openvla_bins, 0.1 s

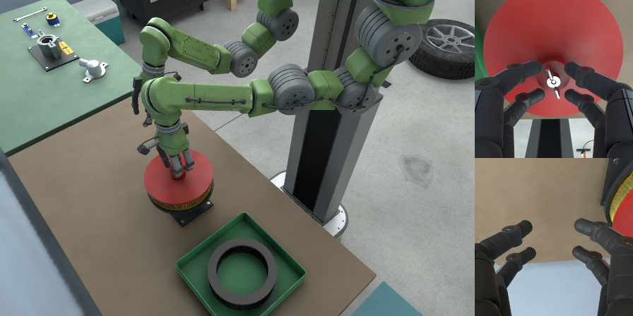R -272 -127 1115, -26 74 62, 57 64 -52, 46, tips 18 -31 146, 18 31 147, -18 31 147, -18 -31 146. L -168 20 1024, 0 64 77, -61 -61 51, 25, tips 18 19 146, 18 -22 147, -18 -19 146, -18 22 147. Base. Camera 983, 0 -63 -77

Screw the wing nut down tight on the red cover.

128 128 128 128 128 128 93 128 128 128 128 128 128 128 128 128 128 128 128 128 125 125 128 128 128 48 128 129 128 128 128 128 128 128 128 128 128 128 128 128 128
